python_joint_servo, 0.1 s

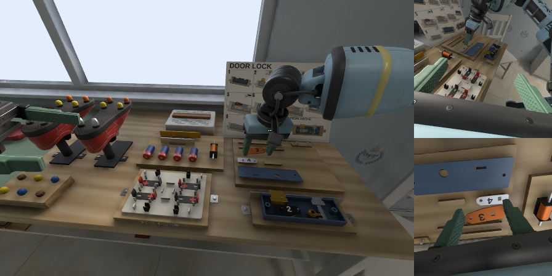R joints -24 137 59 100 -77 72 -119, 572 -248 78, 16 -1 -99, 16 99 2, 63. L joints 86 39 -12 107 -63 83 -31, 495 168 250, 1 -96 -26, -100 -1 1, 110. Torso joints 262. Base. Camera 242 -19 398, 79 -18 -59, -22 -98 0
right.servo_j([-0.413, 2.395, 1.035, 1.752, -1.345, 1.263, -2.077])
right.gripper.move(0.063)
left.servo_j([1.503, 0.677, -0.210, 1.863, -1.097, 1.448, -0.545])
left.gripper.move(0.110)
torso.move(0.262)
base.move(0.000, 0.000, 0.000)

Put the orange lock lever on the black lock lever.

right.servo_j([-0.348, 2.277, 1.015, 2.021, -1.540, 1.199, -1.847])
right.gripper.move(0.053)
